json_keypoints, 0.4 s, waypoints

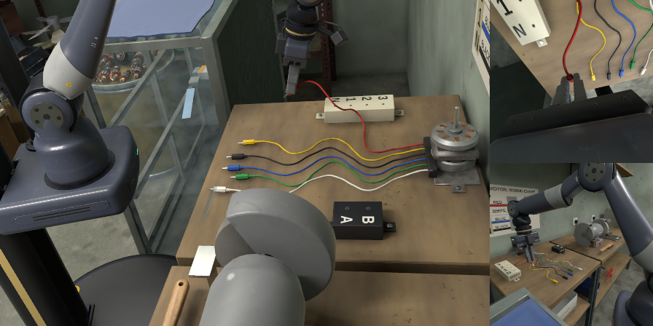R 568 12 114, -23 6 -97, -27 -96 0, 11. Camera 449 -1005 647, -1 82 -57, 98 -9 -15
{"arm": {"points": [596.3, 4.9, 230.3, 572.7, 27.4, 113.8, 564.3, -2.8, 113.8]}}

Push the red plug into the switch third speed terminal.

{"arm": {"points": [627.1, 13.7, 238.3, 653.8, 17.6, 121.0, 648.4, -2.1, 120.9]}}
